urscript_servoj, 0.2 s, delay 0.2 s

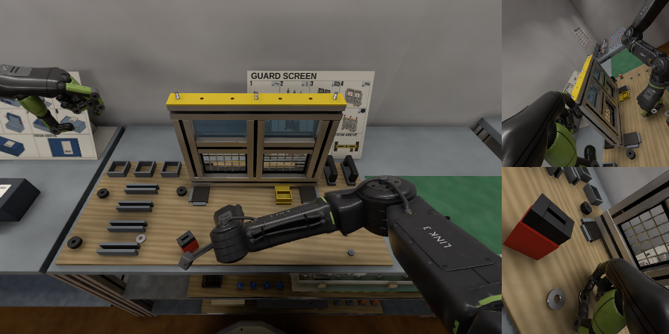R joints 63 8 -106 102 20 -85 78, 395 52 9, 11 -23 -97, 91 41 0, 10, tips 17 29 106, 18 65 107, 6 44 66, -10 42 59, -21 40 54. L joints 90 76 -76 88 138 -72 -60, 465 322 343, 12 -32 -94, -32 88 -34, 29, tips 16 -16 107, 16 -77 107, 6 -44 74, -10 -40 66, -21 -39 60. Torso joints 460. Base. Head 0 49. Camera 101 3 627, 66 0 -75, 0 -100 0
servoj([1.1055, 0.1343, -1.8460, 1.7786, 0.3444, -1.4794, 1.3670]) # right
rq_move(229) # right
set_thumb([0.017, 0.029, 0.106]) # right
set_index([0.018, 0.065, 0.107]) # right
set_middle([0.006, 0.044, 0.066]) # right
set_ring([-0.010, 0.042, 0.059]) # right
set_little([-0.021, 0.040, 0.054]) # right
servoj([1.5630, 1.3190, -1.3240, 1.5387, 2.4014, -1.2563, -1.0452]) # left
rq_move(178) # left
set_thumb([0.016, -0.016, 0.107]) # left
set_index([0.016, -0.077, 0.107]) # left
set_middle([0.006, -0.044, 0.074]) # left
set_ring([-0.010, -0.040, 0.066]) # left
set_little([-0.021, -0.039, 0.060]) # left
set_torso([0.460])
set_base([0.000, 0.000, 0.0000])
set_head([-0.0005, 0.8493])

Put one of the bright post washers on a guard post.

servoj([1.1509, 0.1467, -1.8260, 1.8336, 0.3889, -1.5082, 1.3624]) # right
rq_move(255) # right
set_thumb([0.018, 0.032, 0.105]) # right
set_index([0.019, 0.062, 0.106]) # right
set_ring([-0.010, 0.042, 0.058]) # right
set_little([-0.022, 0.041, 0.053]) # right
servoj([1.5647, 1.3186, -1.3233, 1.5383, 2.4009, -1.2576, -1.0435]) # left
rq_move(177) # left
set_index([0.016, -0.078, 0.108]) # left
set_middle([0.006, -0.044, 0.075]) # left
set_ring([-0.010, -0.040, 0.067]) # left
set_base([0.000, 0.000, 0.0003])
